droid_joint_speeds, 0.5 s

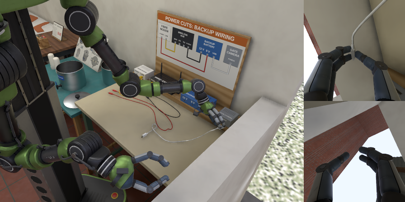R joints 1 -19 141 -16 -57 -52, 532 -202 324, 93 35 -8, -26 81 53, 22, tips 0 -20 146, 12 19 147, -12 19 147. L joints 20 23 71 27 -69 -82, 722 273 119, 65 -70 -30, 4 43 -90, 4, tips 0 9 144, 12 -14 146, -12 -11 147. Torso joints 695. Base. Camera 593 -575 865, -20 77 -61, 96 27 2

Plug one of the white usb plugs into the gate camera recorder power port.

[0.00, 0.00, 0.00, 0.00, 0.00, 0.00, 0.82, 0.000, 0.000, 0.000, 0.000, 0.000, 0.000, 0.000, 0.000, 0.000, -0.28, 0.22, -0.01, -1.01, -0.75, 0.30, 1.00, 0.000, 0.000, 0.000, 0.000, 0.000, 0.000, 0.000, 0.000, 0.000, 0.000, 0.000, 0.000, 0.000]
